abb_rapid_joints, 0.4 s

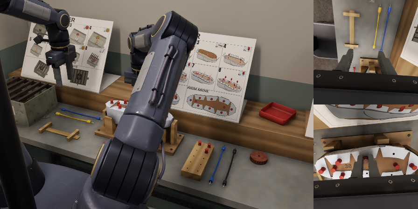R joints -16 58 18 66 -35 70 42, 556 11 138, 0 0 -100, 1 -100 0, 11. L joints 1 25 -5 91 -20 64 -85, 485 289 200, 0 0 -100, 100 1 0, 54. Torso joints 524. Base. Camera -352 -447 689, 80 35 -49, 40 -91 1
T_ROB_R: MoveAbsJ [-15.6,58.4,17.8,66.4,-35.4,70.3,42.1], vmax, fine, tool0;
T_ROB_R: g_MoveTo 10.6;
T_ROB_L: MoveAbsJ [0.7,25.1,-4.5,90.8,-20.3,63.9,-85.3], vmax, fine, tool0;
T_ROB_L: g_MoveTo 54.3;
Set_torso [523.7];
Set_base [0.0,0.0,0.0];

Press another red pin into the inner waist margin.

T_ROB_R: MoveAbsJ [-15.3,59.4,17.3,67.0,-35.8,68.6,42.4], vmax, fine, tool0;
T_ROB_R: g_MoveTo 0.0;
Set_base [0.0,0.1,0.0];
